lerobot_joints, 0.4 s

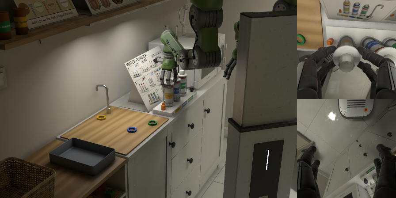R joints -13 -44 78 84 106 164 29, 366 -130 1031, 0 0 -100, 0 100 0, 126, tips 18 -74 147, 18 74 147, -18 74 147, -18 -74 147. L joints 1 -7 65 44 135 127 -87, 529 205 959, 0 0 -100, 75 -66 0, 44, tips 19 30 146, 18 -30 146, -18 -29 146, -18 30 146. Torso joints 826. Base. Camera -1525 891 1749, 89 -25 -38, -27 -96 -1
{"right_j1.pos": -13.3, "right_j2.pos": -44.3, "right_j3.pos": 78.0, "right_j4.pos": 84.3, "right_j5.pos": 106.0, "right_j6.pos": 163.7, "right_j7.pos": 29.2, "right_grip.pos": 100, "right_thumb_x.pos": 18.4, "right_thumb_y.pos": -73.8, "right_thumb_z.pos": 146.7, "right_index_x.pos": 18.4, "right_index_y.pos": 73.6, "right_index_z.pos": 146.7, "right_middle_x.pos": -18.4, "right_middle_y.pos": 73.6, "right_middle_z.pos": 146.7, "right_ring_x.pos": -18.4, "right_ring_y.pos": -73.6, "right_ring_z.pos": 146.7, "left_j1.pos": 1.1, "left_j2.pos": -7.2, "left_j3.pos": 65.1, "left_j4.pos": 43.6, "left_j5.pos": 135.3, "left_j6.pos": 126.7, "left_j7.pos": -87.3, "left_grip.pos": 35, "left_thumb_x.pos": 18.6, "left_thumb_y.pos": 29.6, "left_thumb_z.pos": 146.1, "left_index_x.pos": 18.4, "left_index_y.pos": -30.2, "left_index_z.pos": 146.2, "left_middle_x.pos": -18.4, "left_middle_y.pos": -29.4, "left_middle_z.pos": 146.0, "left_ring_x.pos": -18.4, "left_ring_y.pos": 29.9, "left_ring_z.pos": 146.3, "t1.pos": 825.8, "forward.pos": 0.0, "left.pos": 0.0, "turn_left.pos": 0.0}

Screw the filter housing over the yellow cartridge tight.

{"right_j1.pos": -13.3, "right_j2.pos": -44.3, "right_j3.pos": 78.0, "right_j4.pos": 84.3, "right_j5.pos": 106.0, "right_j6.pos": 163.7, "right_j7.pos": 29.2, "right_grip.pos": 100, "right_thumb_x.pos": 18.4, "right_thumb_y.pos": -73.8, "right_thumb_z.pos": 146.7, "right_index_x.pos": 18.4, "right_index_y.pos": 73.6, "right_index_z.pos": 146.7, "right_middle_x.pos": -18.4, "right_middle_y.pos": 73.6, "right_middle_z.pos": 146.7, "right_ring_x.pos": -18.4, "right_ring_y.pos": -73.6, "right_ring_z.pos": 146.7, "left_j1.pos": 1.1, "left_j2.pos": -9.0, "left_j3.pos": 70.8, "left_j4.pos": 37.3, "left_j5.pos": 137.8, "left_j6.pos": 122.7, "left_j7.pos": -132.7, "left_grip.pos": 23, "left_thumb_x.pos": 18.1, "left_thumb_y.pos": 16.4, "left_thumb_z.pos": 142.4, "left_index_x.pos": 18.4, "left_index_y.pos": -10.6, "left_index_z.pos": 140.7, "left_middle_x.pos": -18.4, "left_middle_y.pos": -11.2, "left_middle_z.pos": 141.2, "left_ring_x.pos": -18.4, "left_ring_y.pos": 9.5, "left_ring_z.pos": 140.6, "t1.pos": 825.8, "forward.pos": 0.1, "left.pos": 0.0, "turn_left.pos": 0.0}
